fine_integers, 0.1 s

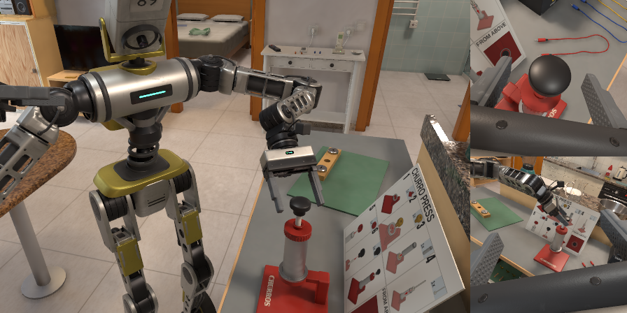R 253 -263 513, 43 90 -11, 83 -34 43, 110. L 555 98 287, 74 -32 -59, -40 -91 0, 80. Base. Camera 946 -384 737, -68 54 -49, 62 79 0
25293,-26308,51329,-14488,-14578,-17415,11000,55467,9789,28654,25919,-5487,13121,7980,0,0,0

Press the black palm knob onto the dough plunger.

25265,-26297,51323,-14486,-14579,-17415,11000,53530,10623,31139,25923,-5495,13141,7980,-12,0,0
